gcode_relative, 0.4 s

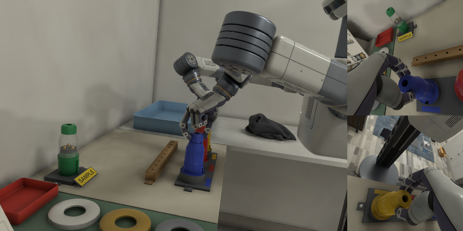R 448 -145 933, 1 0 -100, -92 39 -1, 34, tips 15 21 124, 25 70 125, 6 71 125, -10 40 60, -21 40 54. L 452 93 934, 0 0 -100, -92 -40 0, 34, tips 15 -22 124, 24 -70 125, 7 -72 125, -10 -40 60, -21 -40 54. Camera 374 938 1171, 17 -96 -21, -98 -20 9

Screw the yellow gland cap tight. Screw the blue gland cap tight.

T1 G91 G1 X0.1 Y0.2 Z0.1 A0.1 B0.1 C-42.6 S21.0
T1 M100 (thumb) -1.8 -21.4 8.7
T1 M100 (index) 1.1 11.3 3.2
T1 M100 (middle) 0.5 10.8 3.4
T1 M100 (ring) 0.1 0.5 -1.4
T1 M100 (little) -0.4 1.2 -2.3
T2 G91 G1 X0.3 Y0.4 Z0.0 A0.1 B0.3 C-42.6 S20.2
T2 M100 (thumb) -1.5 17.7 7.1
T2 M100 (index) 0.8 -8.7 2.6
T2 M100 (middle) 0.0 -8.7 3.2
T2 M100 (ring) 0.1 -0.9 -2.5
T2 M100 (little) -0.4 -1.0 -1.2
